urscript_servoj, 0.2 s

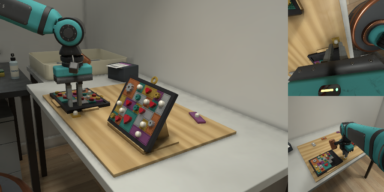R joints 38 -16 128 0 68 -113, 383 -250 59, 1 0 -100, -97 26 -1, 18. Camera -31 -959 354, 68 66 -32, 70 -71 3
servoj([0.6612, -0.2814, 2.2300, 0.0031, 1.1869, -1.9696])
rq_move(213)

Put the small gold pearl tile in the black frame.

servoj([0.6604, -0.2721, 2.2468, 0.0033, 1.1621, -1.9607])
rq_move(190)
